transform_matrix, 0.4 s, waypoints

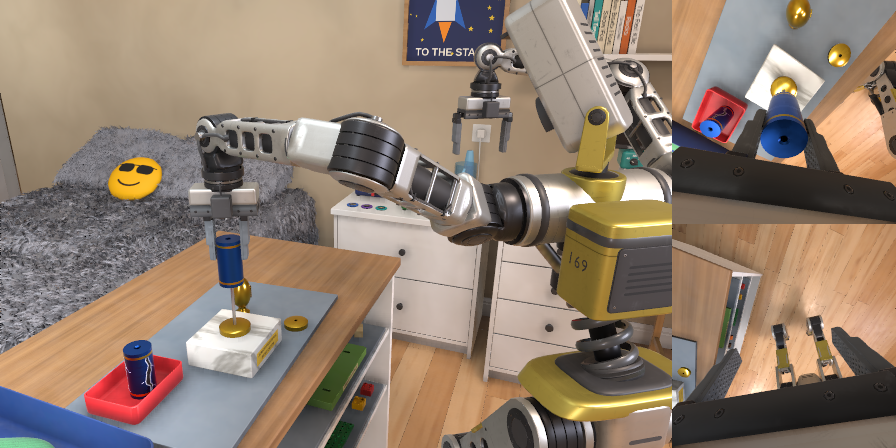R 402 29 326, 0 0 -100, 0 -100 0, 110. L 136 632 219, 0 0 -100, -17 -99 0, 43. Base. Camera -721 622 568, 92 -20 -34, -21 -98 0
right matrix: 1.000 0.000 0.000 0.402 0.000 -1.000 0.000 0.029 0.000 0.000 -1.000 0.326; gripper: 0.110
left matrix: 0.986 -0.169 0.000 0.136 -0.169 -0.986 -0.002 0.632 0.001 0.002 -1.000 0.219; gripper: 0.043
base: 0.000 0.000 0.000

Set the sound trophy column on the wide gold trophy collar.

left matrix: 0.986 -0.170 0.001 0.135 -0.170 -0.986 -0.001 0.631 0.001 0.001 -1.000 0.159; gripper: 0.033
